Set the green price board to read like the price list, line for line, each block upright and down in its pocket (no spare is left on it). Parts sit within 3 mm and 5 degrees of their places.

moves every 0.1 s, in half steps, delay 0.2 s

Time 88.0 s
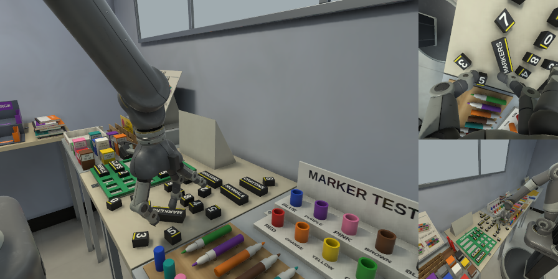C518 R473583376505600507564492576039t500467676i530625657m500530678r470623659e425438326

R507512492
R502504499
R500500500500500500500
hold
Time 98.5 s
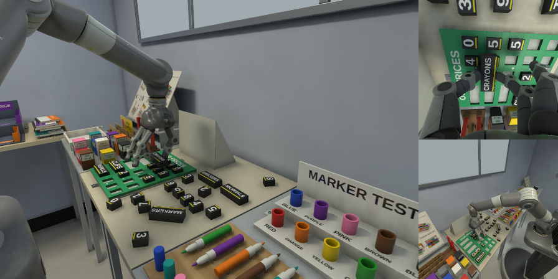C518 R445581464492600498419492442029t500472676i530594676m500525678r470599675e400473391

R406510540503500501500e421544512
R430518530e438542510
R456522519e462534509
R476522510e480524506
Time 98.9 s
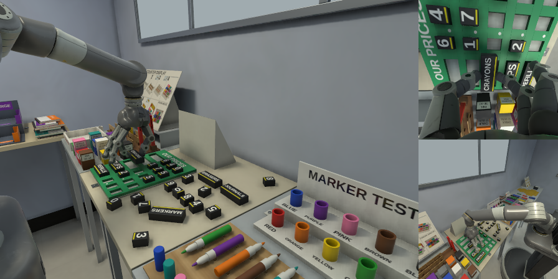C518 R424583473491600499419492441029t500472676i530594676m500525678r470599675e382483394

R491514505e493512504
hold
R502498499
hold
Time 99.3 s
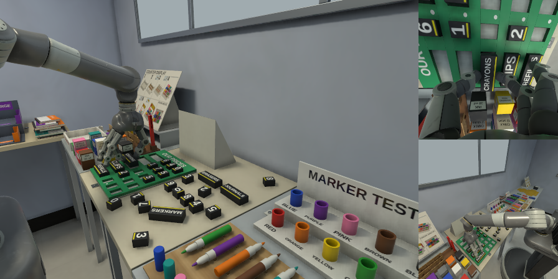C518 R421586475491600499419492441029t500472676i530594676m500525678r470599675e379486395

hold
R502502499
R501504497e490510503
R501506497e484516504
R500508500e486516503
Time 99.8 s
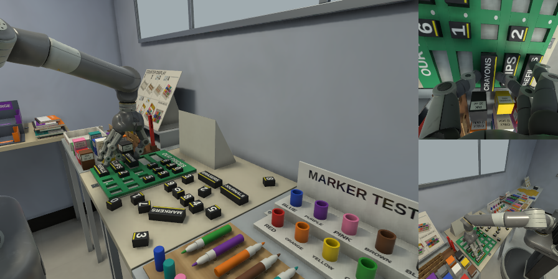C518 R421587474491600499419492441029t500472676i530594676m500525678r470599675e378487395

R502506499e490514503
R502506499e490514503
R500506500498500496500e489518506
R498506501495498496500e488524506
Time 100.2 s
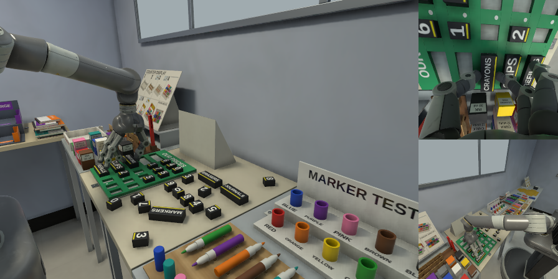C518 R421588474491600499419492441029t500472676i530594676m500525678r470599675e376490396

hold
hold
R500498500500502500500
hold
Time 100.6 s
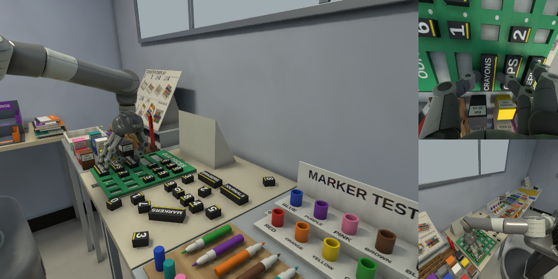C518 R421589474493600497420493441029t500472676i530594676m500525678r470599675e374493397

hold
Rt500505498m500493498
R502502499t500502500m500498500e493512504
Rt500499500m500501500e488518504
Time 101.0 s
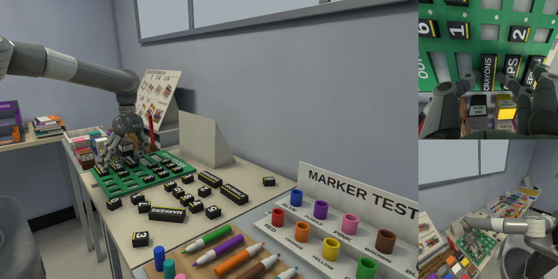C518 R421589475493600497419493441029t500473676i530594676m500525678r470599675e374494397

R500500500t500498500m500502500
R500496500t500496500m500503499
R503488501500498500500
R508474498500494500500i500507497r500506497
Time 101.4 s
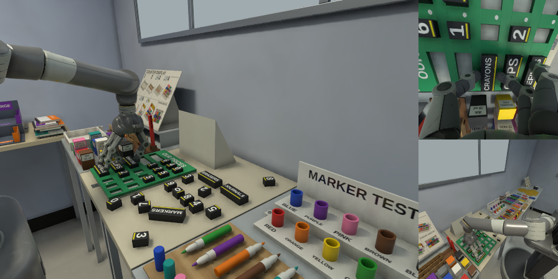C518 R421589475493600497419493441034t500471676i530594676m500528678r470599675e373496397

R518464491500488500500i500516491m500501501r500514491
R538476478500470500500t500499500i500517491r500518488e519476497
R559492467500452500500i500516490r500516489
R577500458498438501500i500513491r500512491
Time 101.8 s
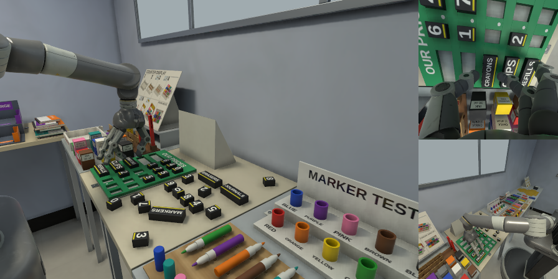C518 R425583472494600496427493432038t500468676i530607670m500530678r470611668e375491396

R587500450497430499500i500512491r500507494e557454493
R590500448499426498500i500509493r500504496
R589498447500426500500r500503497
R590498448499426498500
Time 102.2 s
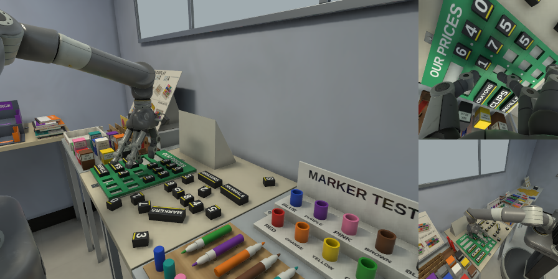C518 R444583462497600493471492404038t500468676i530623658m500530678r470623659e387482395

R592498448499426498500
R591500446499426498500
R588500448500428500500
R573498458500438500500
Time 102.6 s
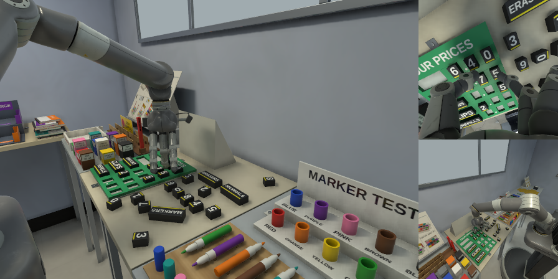C518 R465583450502600492528492404038t500468676i530624657m500530678r470624657e400474391

R558500468501454497500
R536510479501470497500
R519516488500484500500
R508512494500492500500
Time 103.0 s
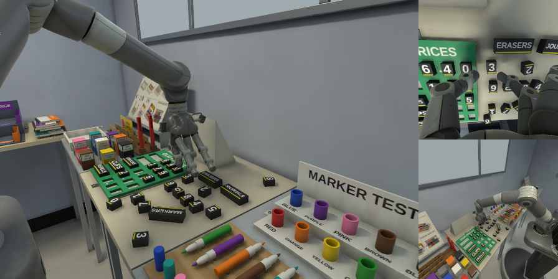C518 R478584443505600494562493422038t500468676i530624657m500530678r470624657e409469388

R504504498
R500500500
hold
R500502500t500504500m500495500
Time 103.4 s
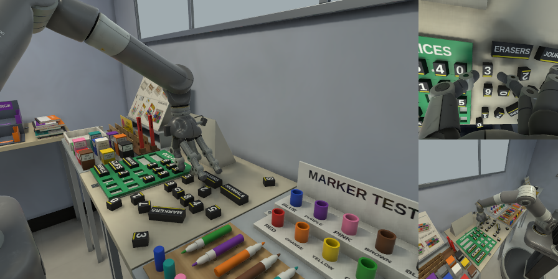C518 R479586442505600494565493424038t500468676i530624657m500530678r470624657e410469388

R500514500t500505500
R499526498m500494500
R500526500t500505500m500494500
R500518500t500505500m500494500
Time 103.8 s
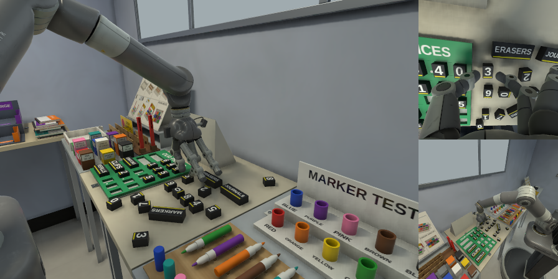C518 R479589442505600494564492424030t500472676i530624657m500525678r470624657e411471390

R502508499t500505500m500494500
Rt500501500m500499500
R500500500t500502499i500499501m500494498r500498501
R500498500t500505498i500495504m500490496r500493506
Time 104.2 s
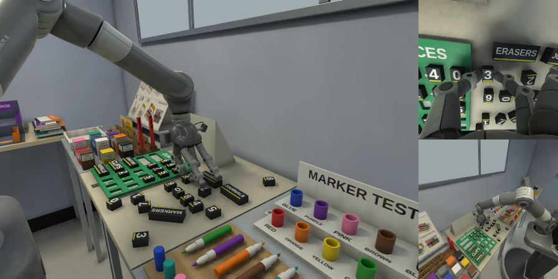C518 R479591442505600494564493424023t500475676i530624657m500521679r470624657e411472390

R500486500i500491508r500493506
R498470501t500506498m500490497r500492506
R487458505500502500500i500492506m500491497r500492506
R471456509i500492506r500492506
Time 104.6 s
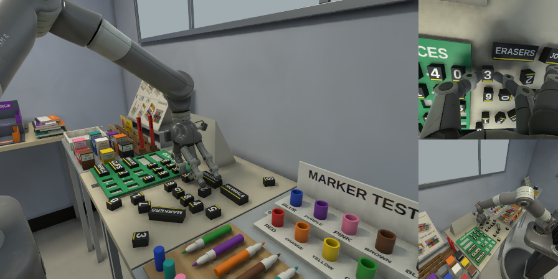C518 R479588442505600494564493424021t500475676i530617663m500520678r470617663e411470389

R447470516500502500500i500492505r500492505
R429486524498504501500i500492505r500492505
R410494531498504501500r500492505
R397498536500504500500i500494504r500492505
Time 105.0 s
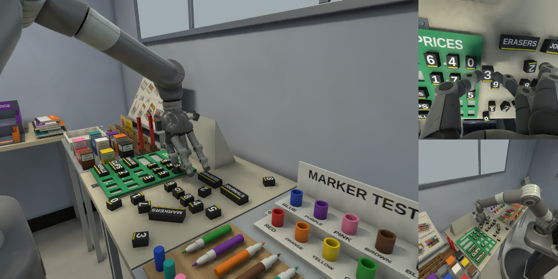C518 R468581445505600494563493422021t500475676i530607670m500520678r470607670e404467386

R391500537500504500500i500494503r500492504
R395502537500504500500
R412512530500504500500i500498501r500496502
R432520522i500497501r500497501
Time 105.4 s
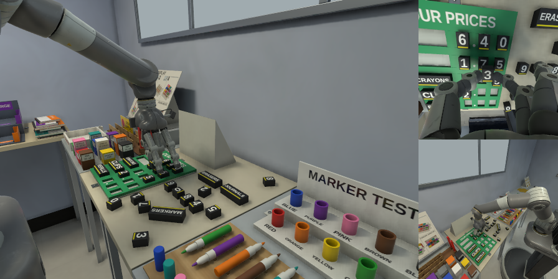C518 R445581454505600494560492420021t500475676i530600674m500520678r470598675e392467385

R456524514
R475524508
R491514505501502502500i500497501
R498504501
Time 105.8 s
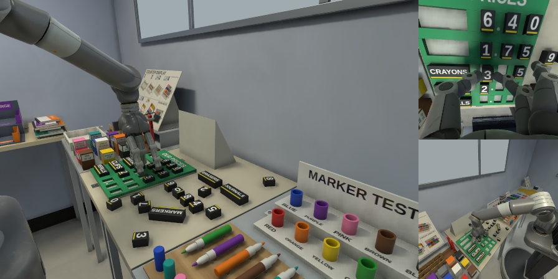C518 R434586457505600494559492420021t500475676i530597675m500520678r470595676e386471386

R502500499500500500500
hold
hold
Re494504501
R501504497
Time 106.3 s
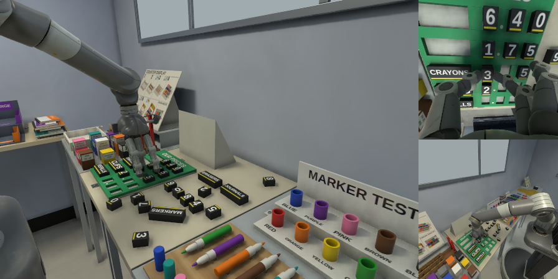C518 R433587457505600494559492419021t500475676i530595676m500520678r470595676e386471386

R499506498
R500506500
R500508500
R500508500
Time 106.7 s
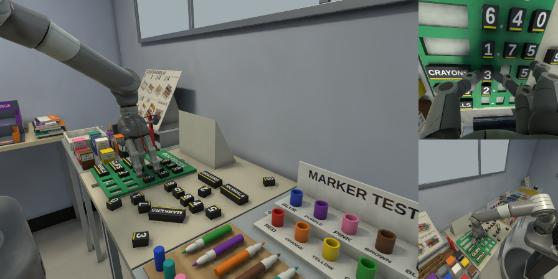C518 R433588457505600494559492419021t500475676i530595676m500520678r470595676e386472387

hold
hold
hold
R500500500t500503499m500495499
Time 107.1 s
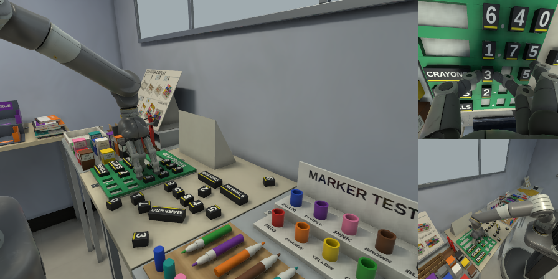C518 R433589457505600494559492419021t500475676i530595676m500520678r470595676e386472387

R500502500t500499500m500499500
Rt500498500m500501500
Rt500497500m500503500
R501494497t500496500m500504499
R503488496500498500500t500492500i500508496m500509499r500509496
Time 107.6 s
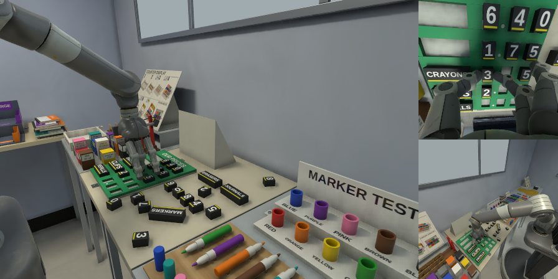C518 R433589457505600494559492419024t500474676i530595676m500522679r470595676e386472387

R505474493500494500500t500491500i500519490m500511500r500519490
R513466486500488500500i500520488r500520488
R531476468500472500500i500516489r500516489
R548492450500454500500i500511491r500512490
